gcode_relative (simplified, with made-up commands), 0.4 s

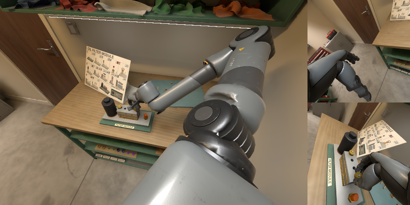R 453 -295 116, 0 1 -100, 99 -16 0, 16, tips 17 31 123, 25 63 124, 6 63 124, -13 41 57. L 541 272 255, 0 0 -100, -100 0 0, 96, tips 17 13 122, 29 -106 123, 6 -107 125, -18 -107 121. Base. Head -48 48. Camera 102 -59 623, 45 -50 -74, -74 -67 0

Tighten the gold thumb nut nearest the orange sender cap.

T1 G91 G1 X2.4 Y-0.9 Z0.1 A-0.1 B-0.1 C-47.4 S0.5
